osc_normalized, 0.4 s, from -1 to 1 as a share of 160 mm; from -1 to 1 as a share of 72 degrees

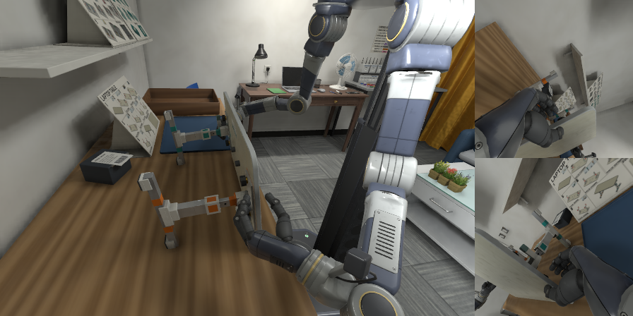R 418 -228 915, -12 99 -10, 98 11 -16, 29, tips 15 25 124, 21 69 125, 4 69 126, -12 69 122, -27 71 109. L 393 333 1005, 6 -98 21, -99 -3 16, 29, tips 15 -25 124, 21 -69 125, 4 -69 125, -12 -69 122, -28 -72 110. Base. Camera 482 657 1298, -11 -86 -51, -99 9 5

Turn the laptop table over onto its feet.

[-0.011, 0.166, -0.019, 0.000, 0.000, 0.000, 0.40, 0.000, 0.000, 0.000, 0.000, 0.000, 0.000, 0.000, 0.000, 0.000, 0.000, 0.000, 0.000, 0.000, 0.000, 0.000, 0.009, -0.159, 0.034, 0.001, 0.000, 0.006, 0.39, 0.000, 0.000, 0.000, 0.000, 0.000, 0.000, 0.000, 0.000, 0.000, 0.000, 0.000, 0.000, 0.000, 0.000, 0.000, 0.000, 0.000, 0.000]
